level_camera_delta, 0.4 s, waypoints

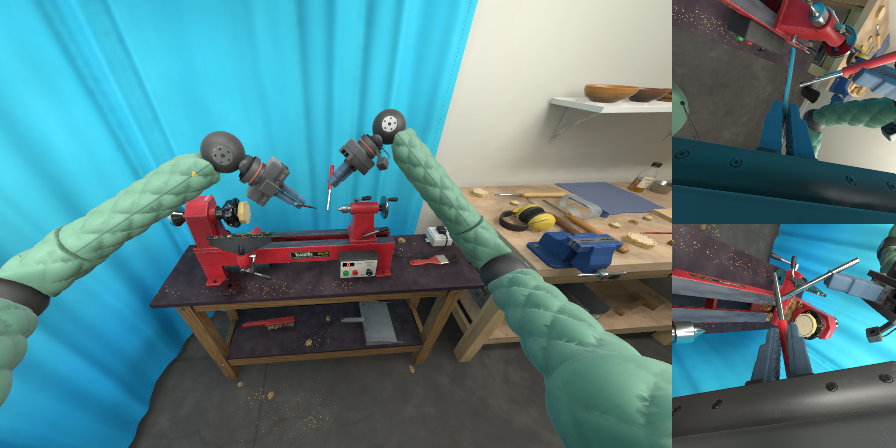R -6 293 602, -71 69 -16, -49 -64 -58, 10. L -100 313 520, 70 70 16, 66 -71 25, 6. Base. Head -5 36. Camera 718, 0 60 80, 100 0 0

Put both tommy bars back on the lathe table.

R619530466469531492490 L603553476535538507494 B500500500 E498502
